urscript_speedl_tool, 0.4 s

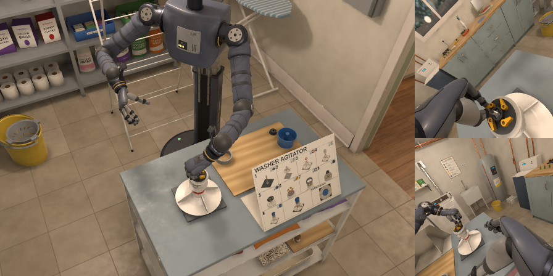R -265 1165 1233, 84 47 -27, -30 0 -95, 96, tips 15 -12 123, 21 106 124, 4 106 125, -13 107 122, -28 104 102. L -31 1258 950, -1 100 -1, 97 2 24, 0, tips 15 -38 125, 16 -53 126, 6 -44 66, -10 -42 58, -22 -41 53. Base. Camera 1455, 1 73 68, 100 -2 0

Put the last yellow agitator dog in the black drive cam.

speedl(in_tool([0.000, 0.000, 0.000, 0.00, 0.00, 0.00]), a=5) # right
rq_move(0) # right
set_thumb([0.000, 0.000, 0.000]) # right
set_index([0.000, 0.000, 0.000]) # right
set_middle([0.000, 0.000, 0.000]) # right
set_ring([0.000, 0.000, 0.000]) # right
set_little([0.000, 0.000, 0.000]) # right
speedl(in_tool([0.000, 0.000, 0.007, 0.00, 0.00, 0.00]), a=5) # left
rq_move(255) # left
set_thumb([0.000, 0.000, 0.000]) # left
set_index([0.000, 0.000, 0.000]) # left
set_middle([0.000, 0.000, 0.000]) # left
set_ring([0.000, 0.000, 0.000]) # left
set_little([0.000, 0.000, 0.000]) # left
set_base([0.000, 0.000, 0.000])
